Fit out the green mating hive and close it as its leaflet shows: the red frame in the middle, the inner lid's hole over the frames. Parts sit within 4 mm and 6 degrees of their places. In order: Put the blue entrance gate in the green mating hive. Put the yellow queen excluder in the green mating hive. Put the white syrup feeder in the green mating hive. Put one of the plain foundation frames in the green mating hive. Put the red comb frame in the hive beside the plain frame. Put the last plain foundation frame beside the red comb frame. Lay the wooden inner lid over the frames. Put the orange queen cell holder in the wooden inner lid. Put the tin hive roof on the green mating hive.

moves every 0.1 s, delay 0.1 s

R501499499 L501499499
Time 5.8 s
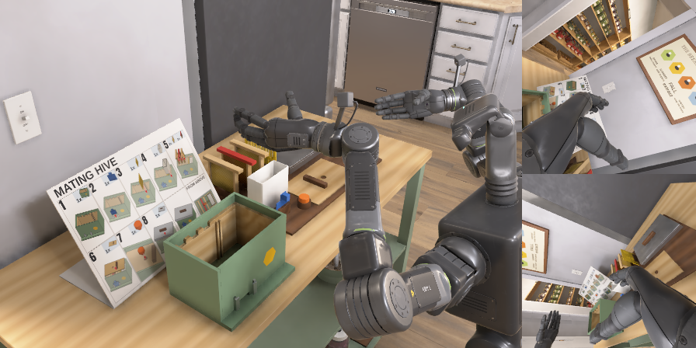C533 R588647571425487435435533569096t515488623i521606624m504606625r487607622l472604602e671712610 L502615498456484588590484542096t515512623i521394624m504394625r487393622l472396602e545652397

R502497499 L502497499
R502492498e505492499 L503492498e504492498
R503486498e509485497 L504486498501500501500e507483496
R504481498501500501500e512480494 L504480497e509475494
R503478499e512478493 L503477498e510470495
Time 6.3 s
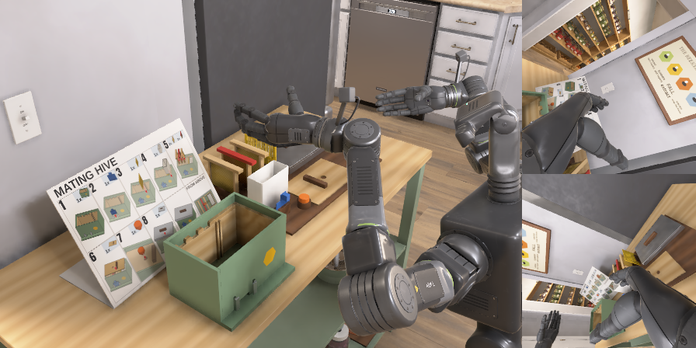C533 R588643570425487435435533569096t515488623i521606624m504606625r487607622l472604602e673709610 L502611497456483588590484541096t515512623i521394624m504394625r487393622l472396602e547649396

R502474499e510473493 L502473498e511466496
R501472500e508471494 L501472499e511464497
R501473500e507472494 L501473499e510466497
R500476500e507475494 L501476500e508468497
R500478500e507477493 L501478500e507470498
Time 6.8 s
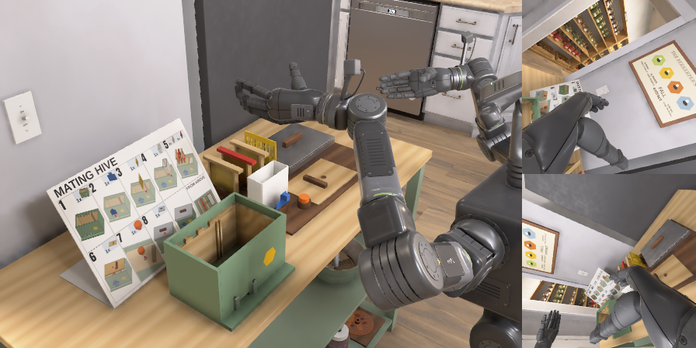C533 R589630569425487435435532569096t515488623i521606624m504606625r487607622l472604602e677695606 L503598496456483588590484541096t515512623i521394624m504394625r487393622l472396602e552633394

R501477500e507476494 L500478501e506470498
R501477500e507476494 L500477501e506470499
R500478501e507477494 L500478500e505471498
R500476501e506475494 L501476500e506470499
R500478501e506476495 L501477501e505471499
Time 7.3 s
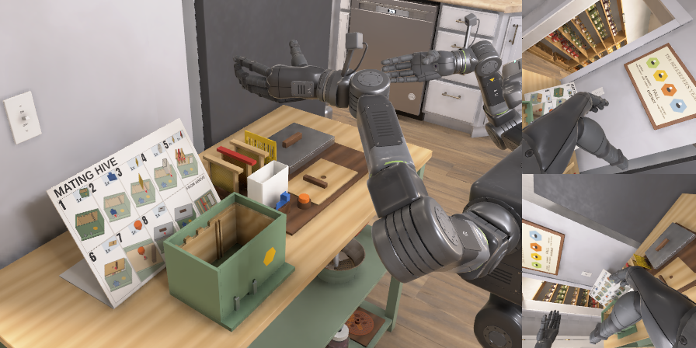C533 R589620570425487435435532569096t515488623i521606624m504606625r487607622l472604602e681683603 L503588496456483588590484541096t515512623i521394624m504394625r487393622l472396602e555617393

R500477500e505476496 L500477501e505472500
R500479501e504478496 L499479501e504474500
R500480501e504479496 L499479501e503475499
R500480501e504478496 L500479501e503475500
R500480501e504478496 L500480501e502475500
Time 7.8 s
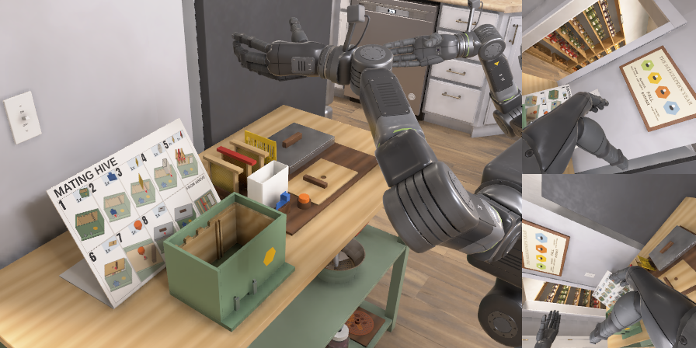C533 R589608570425487435435532569096t515488623i521606624m504606625r487607622l472604602e683671601 L503576497456483588590484541096t515512623i521394624m504394625r487393622l472396602e557603393

R500479501e504477497 L500479501e502474500
R499478501e503476497 L500478501e503474500
R500478501e503476497 L499478501e502475500
R500479501e503477497 L499480501e501476500
R500478501e503476498 L499478501499500500500e502475500
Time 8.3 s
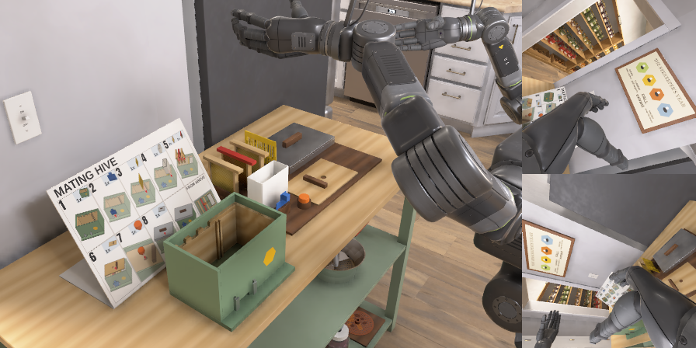C533 R588597570425487435435532569096t515488623i521606624m504606625r487607622l472604602e685660600 L502565497456483588590484541096t515512623i521394624m504394625r487393622l472396602e559591393

R499479501499500500500e503476498 L500478501e502476501
R500482501e504479498 L500482501e500478500
R500487501e506482497 L500486501e498481499
R500492501e505488498 L500492501e498488500
L500497501500500499500
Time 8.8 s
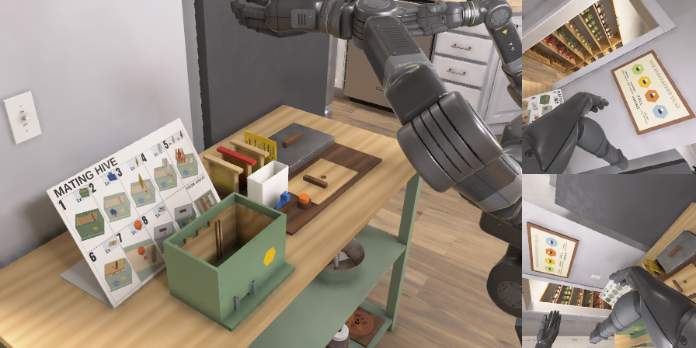C533 R588589570425487435435533568096t515488623i521606624m504606625r487607622l472604602e687649598 L502557497456484588590485542096t515512623i521394624m504394625r487393622l472396602e559579393

hold
hold
hold
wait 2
B500500504
B501500512
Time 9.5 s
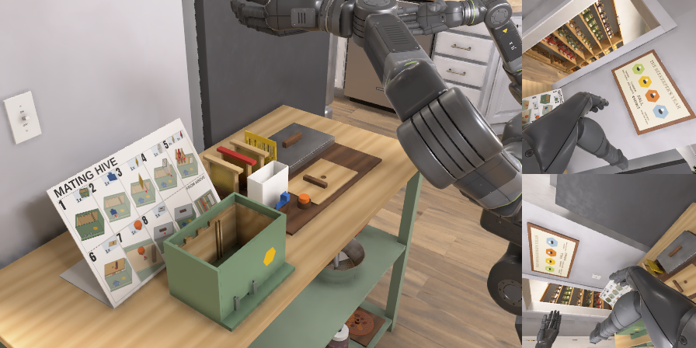C533 R588588570425487435435533568096t515488623i521606624m504606625r487607622l472604602e688648598 L502557497456484588589484542096t515512623i521394624m504394625r487393622l472396602e559578393

B501501523
B502501533
B502501542
B503501551
B503502558
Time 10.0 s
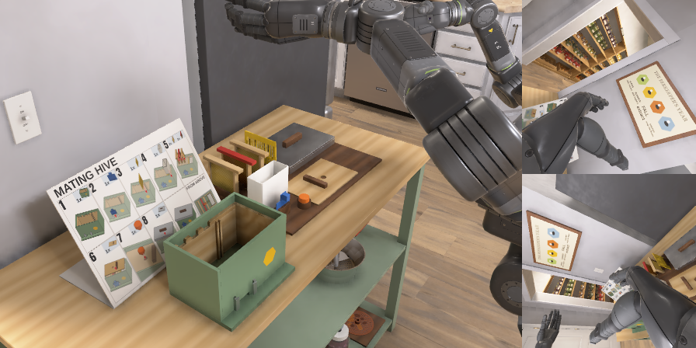C533 R580588566431487429430533563096t515488623i521606624m504606625r487607622l472604602e675648602 L500557486449484585586484549096t515512623i521394624m504394625r487393622l472396602e567578385

B504502564
B504502569
B504502575
B504502577
B504502579
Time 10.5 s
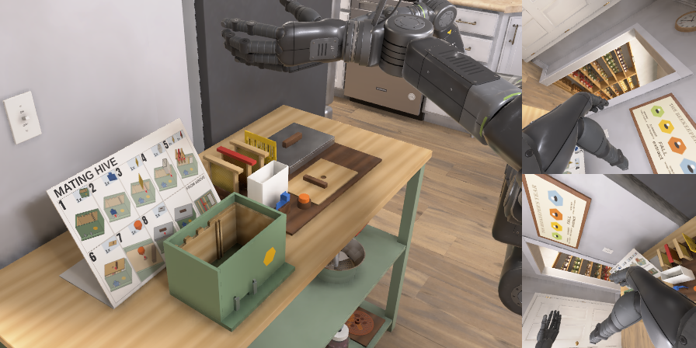C533 R556588545452487413415533542096t515488623i521606624m504606625r487607622l472604602e641648606 L501557447428484568570484570096t515512623i521394624m504394625r487393622l472396602e590578368

B504503578
B505503578
B505502575
B504502571
B503502566
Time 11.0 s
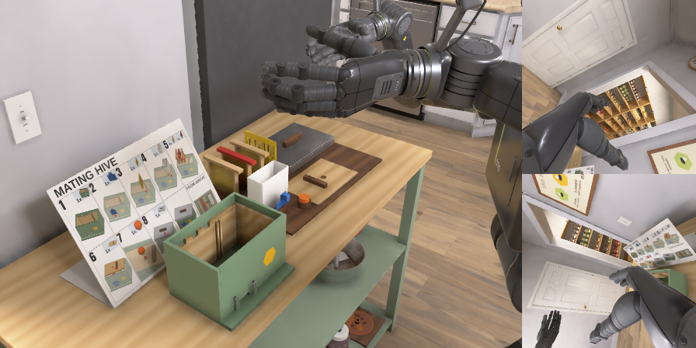C533 R538588516480487403407533515096t515488623i521606624m504606625r487607622l472604602e600648599 L514557406412484544546484587096t515512623i521394624m504394625r487393622l472396602e622578357

B503502559
B503501551
B502501544
B502501535
B502501525
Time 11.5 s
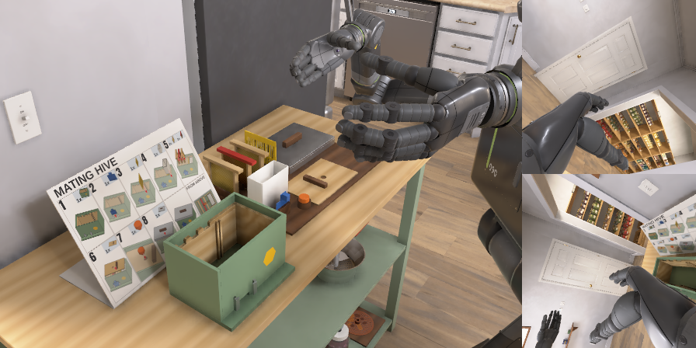C533 R530588492501487401406533494096t515488623i521606624m504606625r487607622l472604602e574648587 L530557380404484524526484595096t515512623i521394624m504394625r487393622l472396602e647578355

B501500514
hold
hold
B500500500
Rm500497500
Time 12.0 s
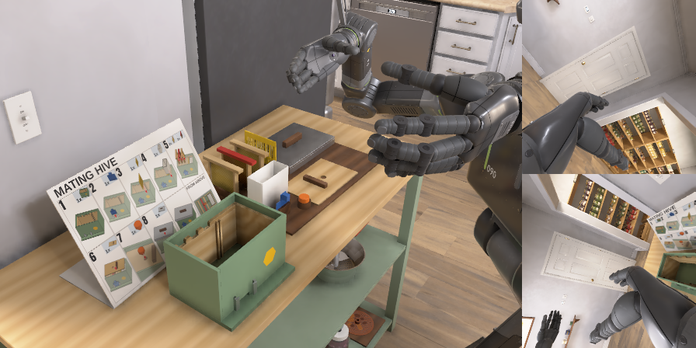C533 R529588487506487401406533490096t515488623i521606624m504606625r487607622l472604602e568648583 L535557374403484519521484596096t515512623i521394624m504394625r487393622l472396602e653578356

Ri498500500m500480498r500487501l500497502
Ri496500500m501453483r500460494l502476507
Ri495500500m502445459r502440468l506444494
Rm502463455r503451451l507440465
Ri498500500m501487469r502478455l504465454
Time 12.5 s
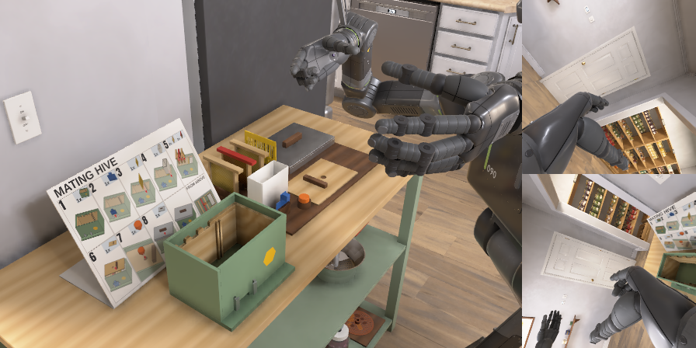C533 R529588487506487401406533490078t515488623i517606624m505557606r487562612l474573609e568648583 L535557374403484519521484596096t515512623i521394624m504394625r487393622l472396602e653578356

Rr501496477l501493468
hold
Rr500500498l501499497
Rr500500498l501500498
R502499499499499499500
R505499496498497497500l500501498e500498501
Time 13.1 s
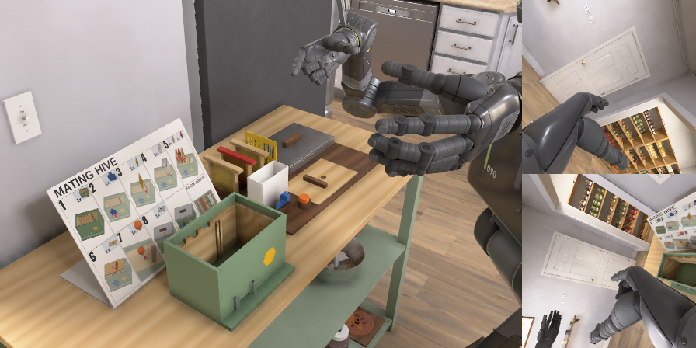C533 R529588487506487401406533490072t515488623i515606624m506544575r490540567l479538562e568648583 L535557374403484519521484596096t515512623i521394624m504394625r487393622l472396602e653578356

R508499494496494495500e502497503
R510499493495492493500e502496504
R512499492494491491500e503495505
R514498491492490488500e503494505
R515496491490488485500e503493505
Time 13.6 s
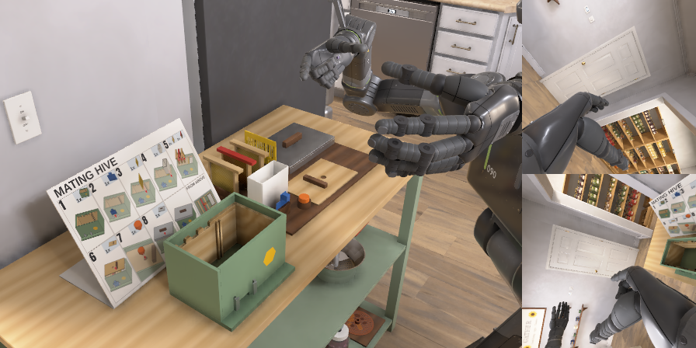C533 R534588484514479403411541478072t515488623i515606624m506544575r490540566l479539560e568647584 L535557374403484519521484596096t515512623i521394624m504394625r487393622l472396602e653578356

R515496492489487482500e504493507
R513494493488487480500e504492507
R511492496486488477500e506491508
R507491498484489473500e507491509
R502491501483489469500e507492509
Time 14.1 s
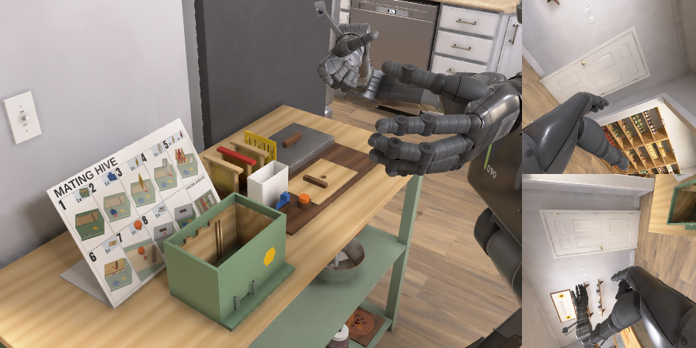C533 R541584480523454414436559451072t515488623i515606624m506544575r490540566l479539560e570643588 L535556374403484519521484596096t515512623i521394624m504394625r487393622l472396602e653578356

R495490505482491466500e508491510
R487491509481493464500e509490510
R479494512480495461500e509490509
R470499515480498458500e509491509
R462505520480501456500e512490512
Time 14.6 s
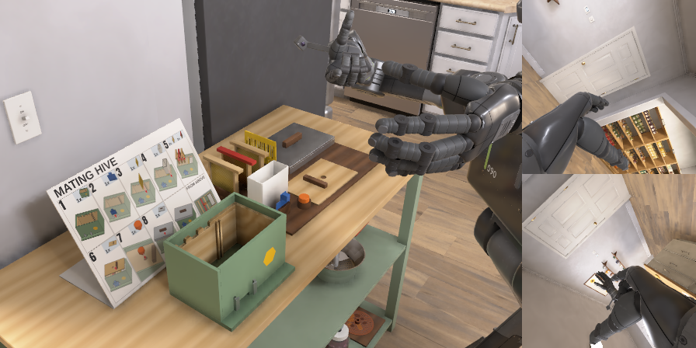C533 R536579483495423436484564425072t515488623i515606624m506544575r490540566l479539560e575638593 L535556374403484519521484596096t515512623i521394624m504394625r487393622l472396602e653578356

R457513524479504455500e512489510
R453522528479507454500
R452533531480509453500
R453542535480511453500e514493511
R456552539481514453500e514495510
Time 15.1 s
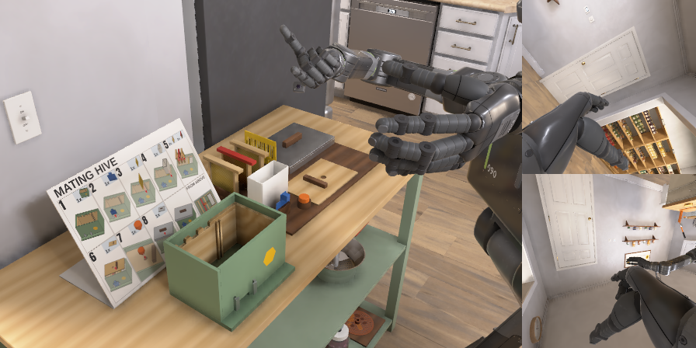C533 R512588497431436466517531407072t515488623i515606624m506544575r490540566l479539560e581633598 L535556374403484519521484596096t515512623i521394624m504394625r487393622l472396602e653578356

R463560541482516454500e513494508
R472564542483517455500
R481569542484518456500
R490571541486519458500
R500569539487519461500
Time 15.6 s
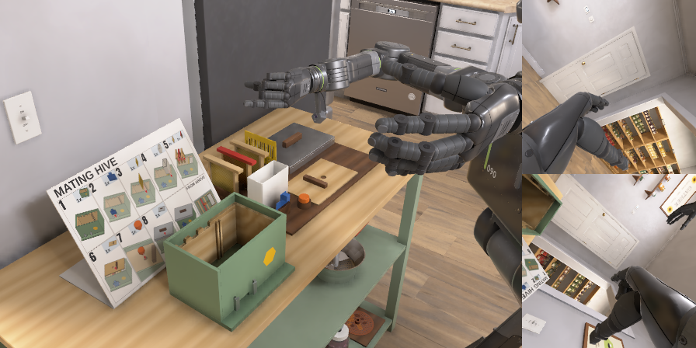C533 R493621518400503501499492400072t515488623i515606624m506544575r490540566l479539560e588630603 L535556374403484519521484596096t515512623i521394624m504394625r487393622l472396602e653578356

R509566535488518463500e512496506
R515561532489517465500e511493506
R520553528491516468500e510494505
R523548524492515471500e509498504
R524540520494513474500e508498504
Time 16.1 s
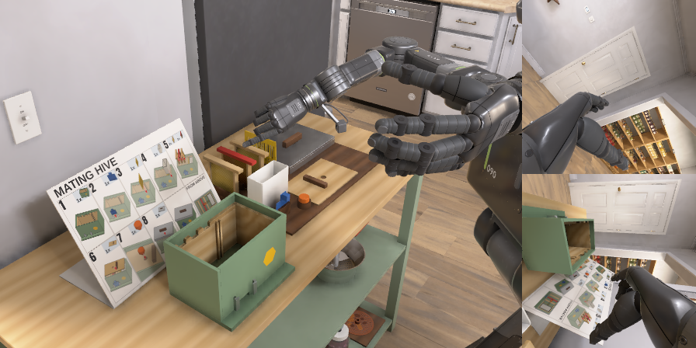C533 R498656537426563523461486409072t515488623i515606624m506544575r490540566l479539560e594628606 L535557374403484519521484596096t515512623i521394624m504394625r487393622l472396602e653578356

R523535516495511477500
R521527512496509481500
R518521509496507485500
R513514506497505490500
R508508504499504494500
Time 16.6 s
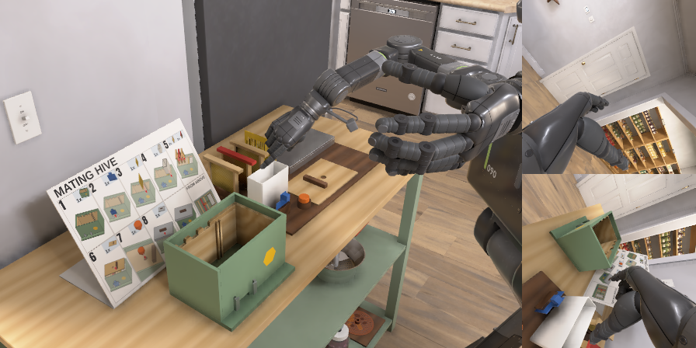C533 R510674545459587527441497419072t515488623i515606624m506544575r490540566l479539560e597628608 L535556374403484519521484596096t515512623i521394624m504394625r487393622l472396602e653578356

R504503501500502497500
hold
hold
hold
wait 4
R501508499502500502500t500504501i500497501
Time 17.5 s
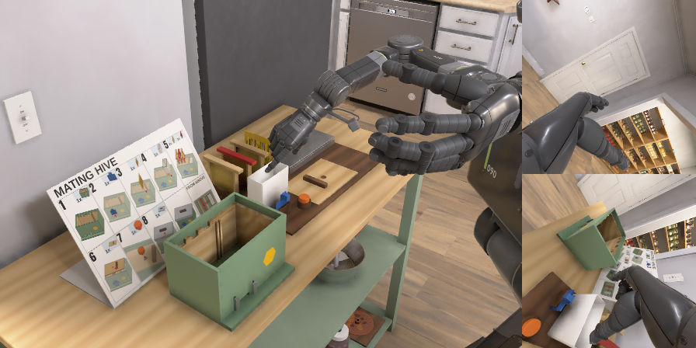C533 R513676546465590527439500421072t515488623i515606624m506544575r490540566l479539560e598628608 L535556374403484519521484596096t515512623i521394624m504394625r487393622l472396602e653578356

R502518498504500504500t500509502i500491502
R505527496507500507500t500511501i500489501
R506530495510500510500t500513500i500488500
R507531494511500513500t500510500i500489500
R507529494510499513500t500511500i500488500
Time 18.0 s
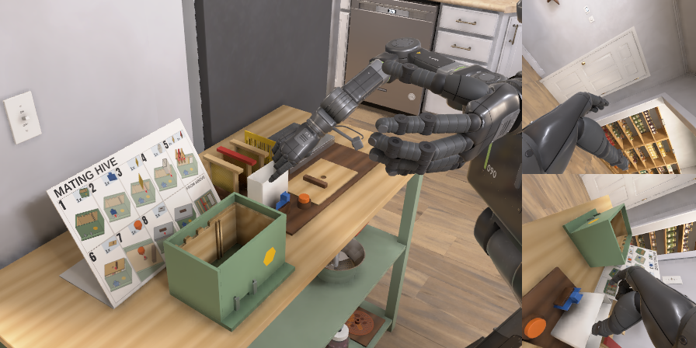C533 R514686545457583535438501421053t515501625i515593625m506544575r490540566l479539560e597631608 L535556374403484519521484596096t515512623i521394624m504394625r487393622l472396602e653578356

R505525495507499511500t500512500i500487500e494509497
R503520497505499508500t500511500i500488500
R501511499t500510500i500488500
Rt500509500i500495500
Rt500508500i500495500
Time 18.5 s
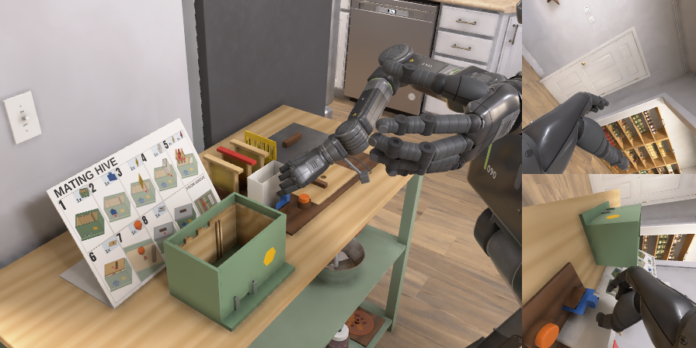C533 R516697544444571543439500421026t515517625i515573626m506544575r490540566l479539560e595635606 L535556374403484519521484596096t515512623i521394624m504394625r487393622l472396602e653578356

Rt500501499i500495499m500500499
Rt500501500i500498500m501500500
R499499500t500502500i500498500
Rt500508499i500495499m500500499r500501499l500500498
Rt500501500i500499500m499500500r500501500l501500500
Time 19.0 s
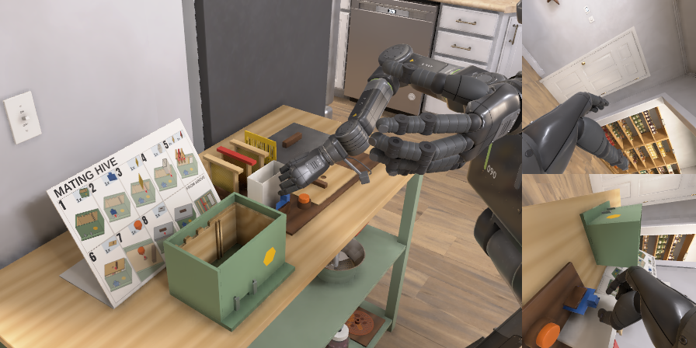C533 R516697544444571543439500421017t515524625i516569625m507544574r490540566l479539560e595635606 L535556374403484519521484596096t515512623i521394624m504394625r487393622l472396602e653578356

Rt500499500i499502500
Rm500500501r500500501l500500501
hold
R500504500500501501500
R501510502
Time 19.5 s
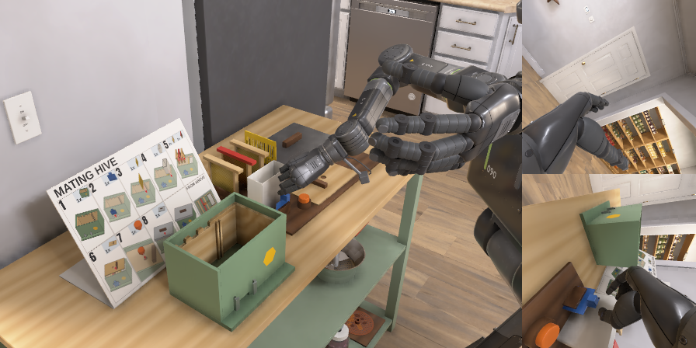C533 R516697544444571543439500421016t515525624i515568625m506544574r490540566l479539560e595635606 L535556374403484519521484596096t515512623i521394624m504394625r487393622l472396602e653578356

R502516502
R501517502
R501513500
R500506500
hold
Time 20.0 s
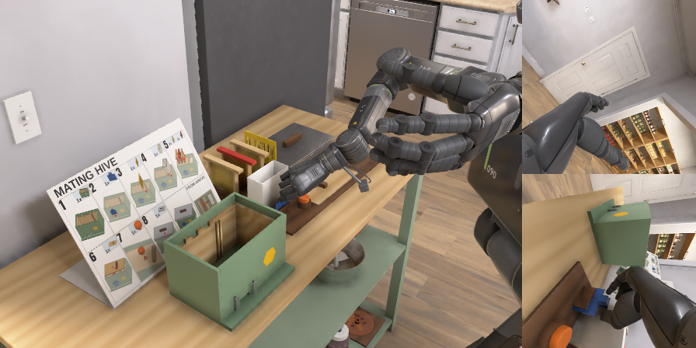C533 R516703545444571544438500421016t515525624i515568625m506544574r490540566l479539560e594638606 L535556374403484519521484596096t515512623i521394624m504394625r487393622l472396602e653578356

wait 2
Rt500505500i500496500
hold
Rt500505500i500496500
Rt500504500i500496500
Rt500504500i501496500
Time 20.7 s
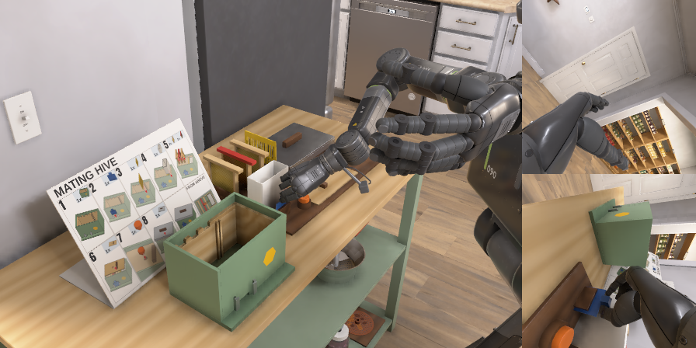C533 R516704545444571543439500421009t515530624i515565625m506544574r490540566l479539560e594638605 L535556374403484519521484596096t515512623i521394624m504394625r487393622l472396602e653578356

Rt500504500i501496500
Rt499504500i500496500
Rt500504500i500496500
Rt500502499i500497499
Rt501507497i501493497m500500498r500500498l500500498
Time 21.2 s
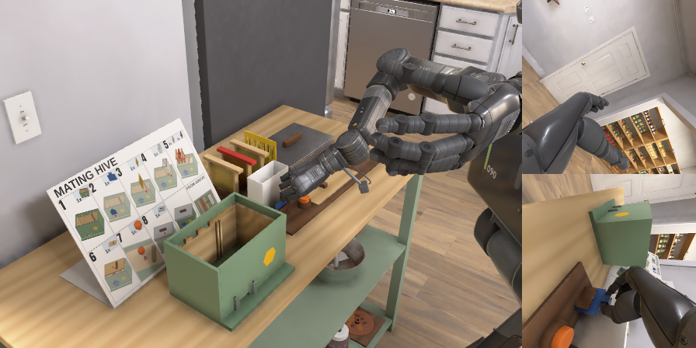C533 R516704545444571543439500421003t515534625i516561626m506544574r490540566l479539560e594638605 L535556374403484519521484596096t515512623i521394624m504394625r487393622l472396602e653578356

Rt502512496i502489496m500500497r500500497l501500497
Ri502489496m500500497r500500497
R500495500t501512496m500500497r500500497l501501497
R500487500m500500497r500500497
R500478500m500500497r500500497l500500498
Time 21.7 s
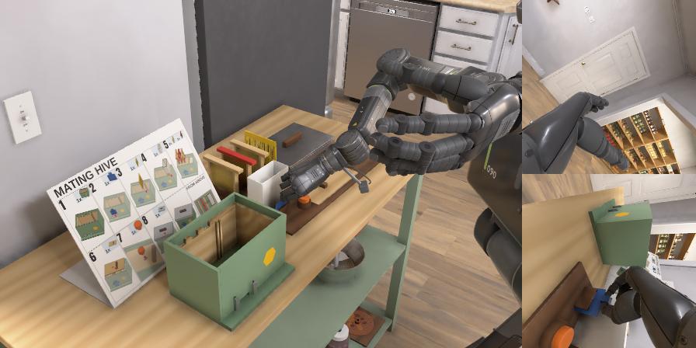C533 R516703545444571543439500421001t515535624i516559625m506544571r490540563l479539556e594638606 L535556374403484519521484596096t515512623i521394624m504394625r487393622l472396602e653578356

R500472499m500500497r500500497l500500498
R500475491
R502484477m500500497r500501497l500501498
R506492461501500499500
R509494451m500500497l500501498e460510477
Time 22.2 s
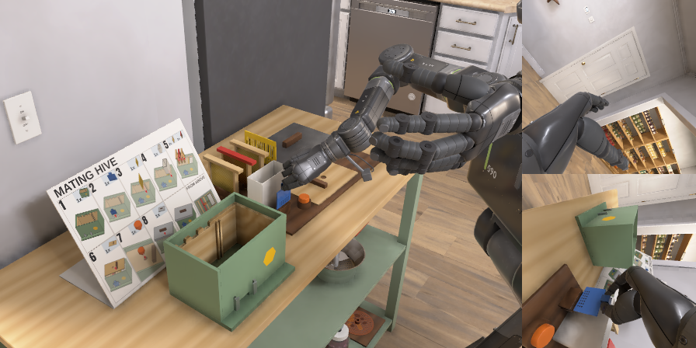C533 R517693541444571543439500421001t515535624i516559625m506544567r490540558l479540553e593635606 L535556374403484519521484596096t515512623i521394624m504394625r487393622l472396602e653578356

R513494446500500499500m500500497r499501499e456510471
R516493445500500498500
R517493445
R515492445m500501500r500501499l500501499
R510493445500499501500
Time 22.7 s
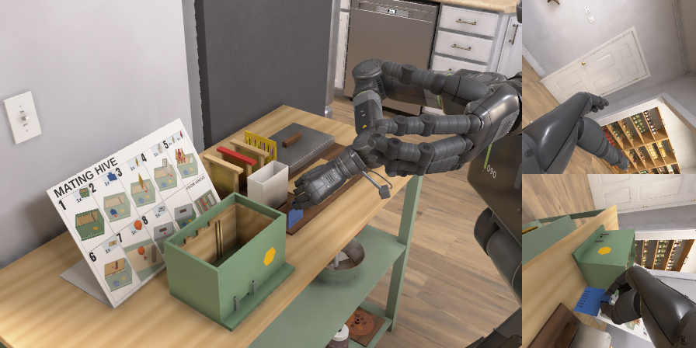C533 R524690515446572544439502421001t515536624i516560625m507544563r490542557l478541551e572641590 L535557374403484519521484596096t515512623i521394624m504394625r487393622l472396602e653578356

R502494445499499502500e463511448
R490495447498499504500e469508449
R479497449497499506500e476507452
R470499454496499507500e483507459
R465501459496499508500e487505464
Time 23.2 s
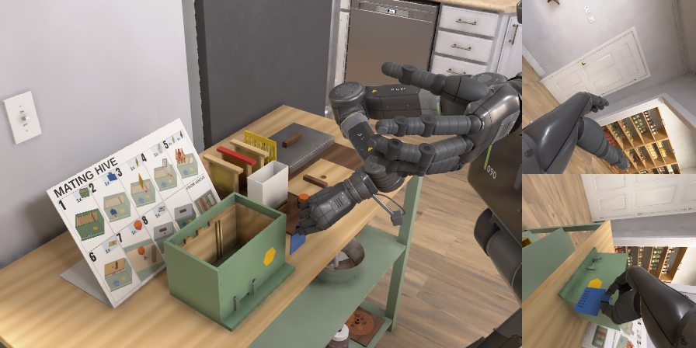C533 R523687487442570542440497420002t515536624i516560625m507545563r490542556l478542550e556647565 L535557374403484519521484596096t515512623i521394624m504394625r487393622l472396602e653578356

R460503463496499508500
R456504466496499508500
R459505472497499506500
R465505479498499504500
R476504487
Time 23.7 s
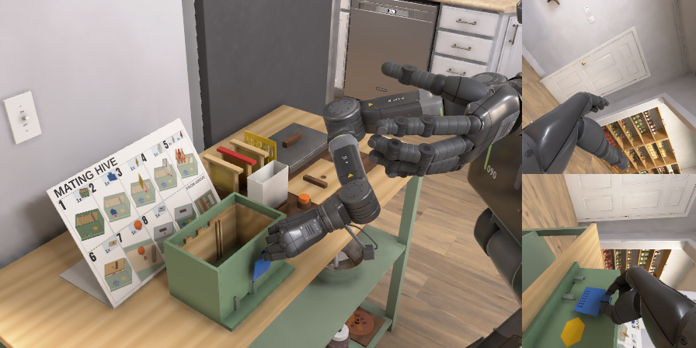C533 R503689467434565537441485421002t515536624i516560625m507545563r490542556l478542550e551650547 L535557374403484519521484596096t515512623i521394624m504394625r487393622l472396602e653578356

R488502495499499502500
R497501500499499501500
hold
hold
hold
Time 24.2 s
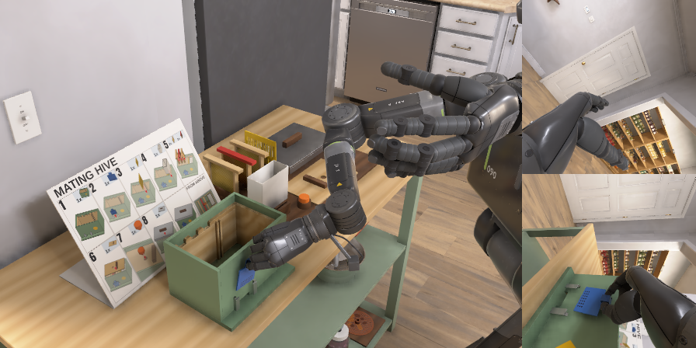C533 R497690463432564536442483420002t515536624i516560625m507545563r490542556l478542550e551651543 L535557374403484519521484596096t515512623i521394624m504394625r487393622l472396602e653578356

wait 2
R501499502
hold
R501499503
R501499502
hold
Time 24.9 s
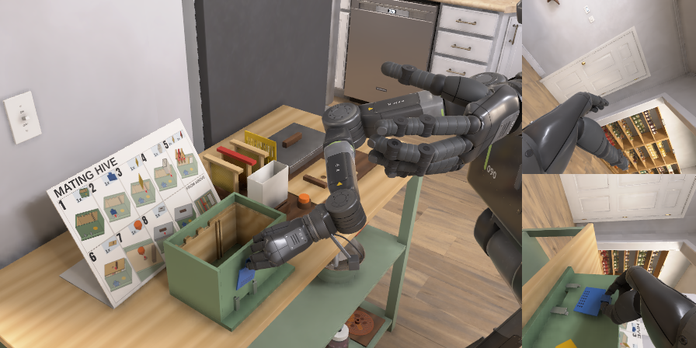C533 R497690464432564536442483420002t515536624i516560625m507545563r490542556l478542550e551651544 L535557374403484519521484596096t515512623i521394624m504394625r487393622l472396602e653578356

hold
R500500501e499497500
R500501502499499500500
R499503503498499500500
R499504504497499500500
R498504504498499501500
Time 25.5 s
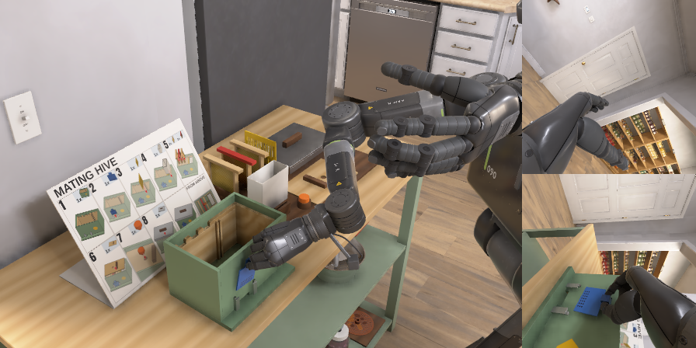C533 R497691464432564535443482420002t515536624i516560625m507545563r490542556l478542550e551651545 L535557374403484519521484596096t515512623i521394624m504394625r487393622l472396602e653578356

R499504503499499501500
R500505502499499500500
R501504502
R502504503
R502504502501500499500
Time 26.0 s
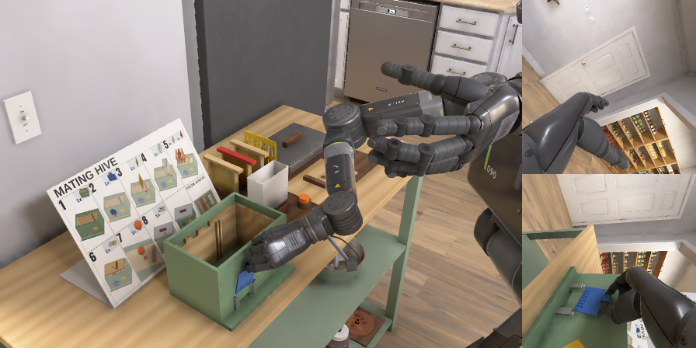C533 R496694465431565532444480420002t515536624i516560625m507545563r490542556l478542550e552653547 L535557374403484519521484596096t515512623i521394624m504394625r487393622l472396602e653578356

R501504501502500498500
R499503499503500497500
R498502498504500495500
R497502498504500494500
R497502499503500495500
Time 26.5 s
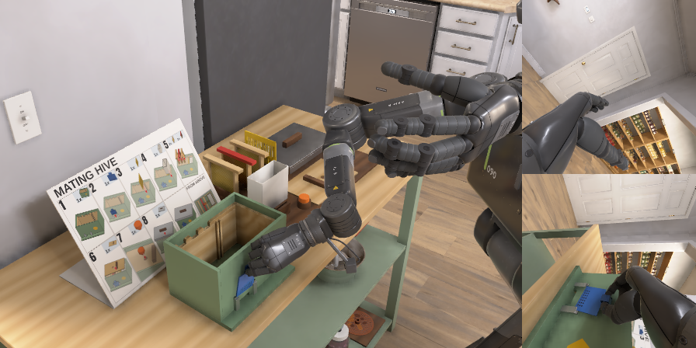C533 R496696465434566535443486419002t515536624i516560625m507545563r490542556l478542550e551652545 L535557374403484519521484596096t515512623i521394624m504394625r487393622l472396602e653578356

R497503498502500495500
R497503499502500495500t502510497i502488496r500501500
R497503499502500495500
R498503500501500496500
R498504500500500497500
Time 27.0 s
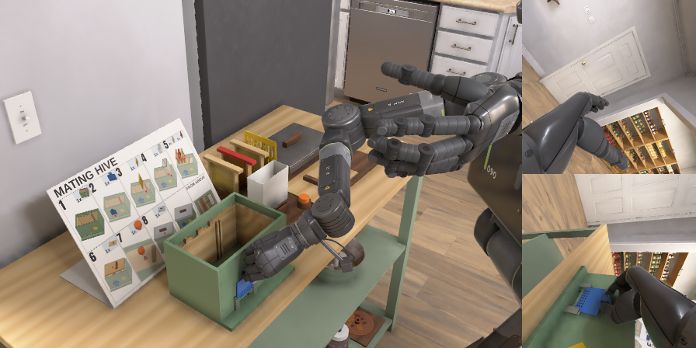C533 R494698464440570538442495418002t516535624i516560625m507545563r490543556l478542550e550651542 L535557374403484519521484596096t515512623i521394624m504394625r487393622l472396602e653578356

R499504501499500497500
R500504501
R500505501
R500505501
R501505501e500500499
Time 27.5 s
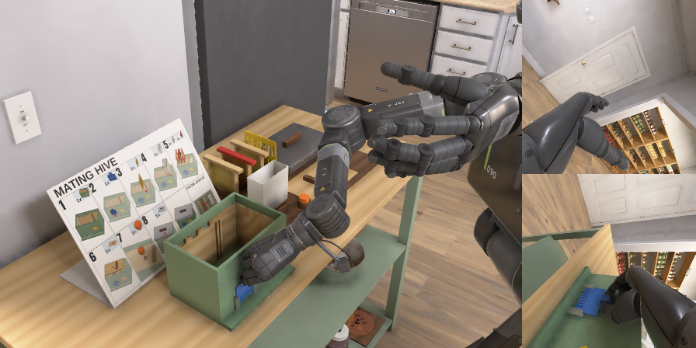C533 R494701463443573538442497418002t516535624i516559625m507545563r490543556l478542550e550652541 L535557374403484519521484596096t515512623i521394624m504394625r487393622l472396602e653578356

R501505501
R500503501
hold
hold
hold
Rt500505498i500494498
